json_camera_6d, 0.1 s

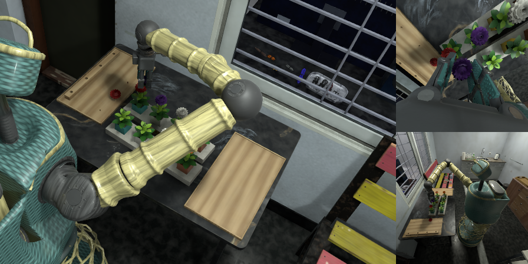R -207 -201 1645, -15 61 78, 13 80 -59, 37. Base. Camera 1428, 15 -62 -77
{"arm": {"position": [-0.207, -0.201, 1.645], "rotation": [0.979, -0.014, 0.201, 0.133, 0.795, -0.592], "gripper": 0.037}, "base": [0.000, 0.000, 0.000]}

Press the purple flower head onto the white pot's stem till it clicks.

{"arm": {"position": [-0.191, -0.157, 1.626], "rotation": [0.979, -0.013, 0.203, 0.135, 0.790, -0.599], "gripper": 0.036}, "base": [0.000, 0.000, 0.000]}
